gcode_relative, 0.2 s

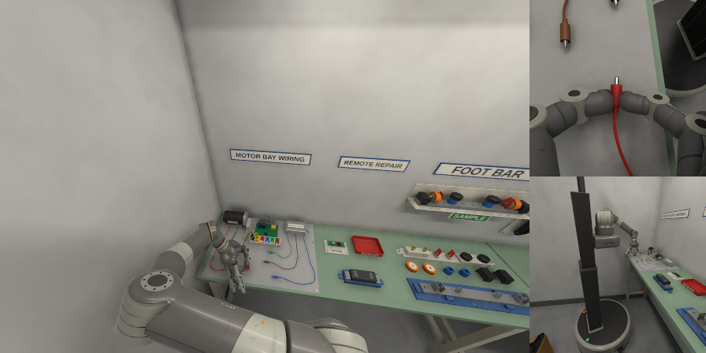R 457 180 873, -22 -53 -81, -92 40 -1, 4, tips 0 -16 158, 30 104 172, 0 11 161, -30 103 173. Base. Camera 26 146 1740, 80 -10 -60, -12 -99 0

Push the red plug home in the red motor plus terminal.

G91 G1 X0.2 Y-0.4 Z0.9 A0.0 B0.0 C0.0 S0.0
M100 (thumb) 0.0 -1.3 0.3
M100 (index) 0.0 -1.9 1.2
M100 (middle) 0.0 1.6 1.3
M100 (ring) 0.0 2.2 -1.6
